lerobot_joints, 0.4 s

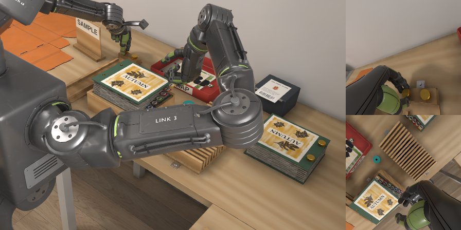R joints 119 57 -100 102 127 -83 133, 433 -157 1021, -6 89 -46, 3 -46 -89, 21, tips 15 29 124, 24 64 125, 6 65 125, -10 40 66, -21 39 60. L joints 100 21 -123 62 69 -57 84, 691 224 817, 6 3 -100, -87 -49 -7, 14, tips 14 -33 124, 24 -62 126, 6 -61 124, -10 -40 59, -21 -40 54. Torso joints 301. Base. Camera -381 -716 1632, 66 43 -62, 59 -80 7
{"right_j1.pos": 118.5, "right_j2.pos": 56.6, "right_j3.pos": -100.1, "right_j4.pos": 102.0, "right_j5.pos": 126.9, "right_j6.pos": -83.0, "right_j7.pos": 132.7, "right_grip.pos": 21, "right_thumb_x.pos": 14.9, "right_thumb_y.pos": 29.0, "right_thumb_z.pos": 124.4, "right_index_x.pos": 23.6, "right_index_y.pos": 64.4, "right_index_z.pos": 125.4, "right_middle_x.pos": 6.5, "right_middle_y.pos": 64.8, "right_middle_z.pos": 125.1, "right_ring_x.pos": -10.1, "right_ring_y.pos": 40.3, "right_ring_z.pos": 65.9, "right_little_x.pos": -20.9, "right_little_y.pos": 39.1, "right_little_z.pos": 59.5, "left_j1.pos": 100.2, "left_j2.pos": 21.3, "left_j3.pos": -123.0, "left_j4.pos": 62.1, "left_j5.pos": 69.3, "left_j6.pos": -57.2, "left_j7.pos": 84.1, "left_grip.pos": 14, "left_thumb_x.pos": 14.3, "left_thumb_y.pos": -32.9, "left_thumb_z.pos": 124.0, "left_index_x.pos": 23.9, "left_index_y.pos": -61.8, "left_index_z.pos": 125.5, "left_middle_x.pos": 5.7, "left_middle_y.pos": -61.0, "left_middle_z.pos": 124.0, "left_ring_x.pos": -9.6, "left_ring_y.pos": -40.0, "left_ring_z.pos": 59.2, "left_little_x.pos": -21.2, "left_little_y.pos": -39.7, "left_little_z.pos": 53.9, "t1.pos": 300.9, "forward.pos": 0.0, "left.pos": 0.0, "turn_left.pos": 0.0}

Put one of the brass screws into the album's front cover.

{"right_j1.pos": 118.5, "right_j2.pos": 56.7, "right_j3.pos": -100.1, "right_j4.pos": 102.1, "right_j5.pos": 126.9, "right_j6.pos": -83.0, "right_j7.pos": 132.7, "right_grip.pos": 21, "right_thumb_x.pos": 14.9, "right_thumb_y.pos": 28.8, "right_thumb_z.pos": 124.3, "right_index_x.pos": 23.9, "right_index_y.pos": 63.9, "right_index_z.pos": 124.8, "right_middle_x.pos": 6.5, "right_middle_y.pos": 64.7, "right_middle_z.pos": 125.1, "right_ring_x.pos": -10.1, "right_ring_y.pos": 40.2, "right_ring_z.pos": 65.2, "right_little_x.pos": -20.6, "right_little_y.pos": 39.1, "right_little_z.pos": 59.7, "left_j1.pos": 100.4, "left_j2.pos": 21.4, "left_j3.pos": -122.9, "left_j4.pos": 62.2, "left_j5.pos": 69.4, "left_j6.pos": -57.3, "left_j7.pos": 84.0, "left_grip.pos": 0, "left_thumb_x.pos": 15.6, "left_thumb_y.pos": -43.9, "left_thumb_z.pos": 121.0, "left_index_x.pos": 22.7, "left_index_y.pos": -55.3, "left_index_z.pos": 123.7, "left_middle_x.pos": 5.7, "left_middle_y.pos": -58.1, "left_middle_z.pos": 122.9, "left_ring_x.pos": -10.6, "left_ring_y.pos": -41.8, "left_ring_z.pos": 56.5, "left_little_x.pos": -21.4, "left_little_y.pos": -41.5, "left_little_z.pos": 50.7, "t1.pos": 300.9, "forward.pos": 0.1, "left.pos": 0.0, "turn_left.pos": 0.0}
